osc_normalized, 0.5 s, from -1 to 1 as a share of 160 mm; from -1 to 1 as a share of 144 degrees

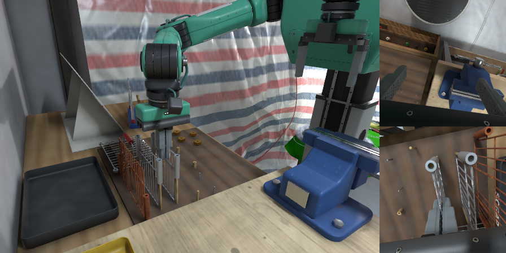R 658 -63 108, 1 1 -100, 99 -11 1, 2. L 323 101 282, 0 0 -100, 0 100 0, 110. Base. Camera 911 373 387, -55 -74 -39, -81 59 2

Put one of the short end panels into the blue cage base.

[-0.004, -0.004, 0.399, 0.000, 0.000, 0.000, 1.00, 0.000, 0.001, 0.000, 0.000, 0.000, 0.000, -1.00, 0.000, 0.000, 0.000]
